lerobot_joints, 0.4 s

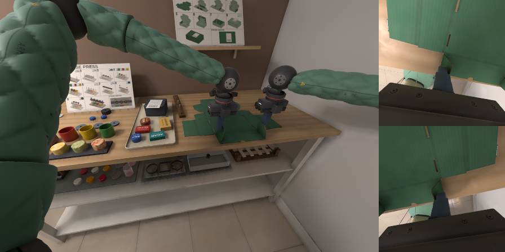R joints 107 52 -98 112 -79 91 -140, 710 -231 905, 0 0 -100, 34 -94 0, 0. L joints 127 23 -119 115 117 -67 97, 635 -21 904, -1 1 -100, 34 -94 -1, 0. Torso joints 459. Base. Camera 148 15 1237, 81 17 -57, 20 -98 0
{"right_j1.pos": 106.7, "right_j2.pos": 51.5, "right_j3.pos": -98.4, "right_j4.pos": 112.4, "right_j5.pos": -79.0, "right_j6.pos": 90.5, "right_j7.pos": -139.7, "right_grip.pos": 0, "left_j1.pos": 126.5, "left_j2.pos": 23.3, "left_j3.pos": -118.7, "left_j4.pos": 114.7, "left_j5.pos": 117.0, "left_j6.pos": -67.3, "left_j7.pos": 97.1, "left_grip.pos": 0, "t1.pos": 459.4, "forward.pos": 0.0, "left.pos": 0.0, "turn_left.pos": 0.0}

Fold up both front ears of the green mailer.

{"right_j1.pos": 104.7, "right_j2.pos": 49.8, "right_j3.pos": -100.0, "right_j4.pos": 114.4, "right_j5.pos": -81.1, "right_j6.pos": 87.3, "right_j7.pos": -136.4, "right_grip.pos": 0, "left_j1.pos": 123.7, "left_j2.pos": 19.8, "left_j3.pos": -119.8, "left_j4.pos": 112.8, "left_j5.pos": 114.8, "left_j6.pos": -64.4, "left_j7.pos": 98.7, "left_grip.pos": 0, "t1.pos": 459.9, "forward.pos": -0.1, "left.pos": 0.0, "turn_left.pos": 0.0}
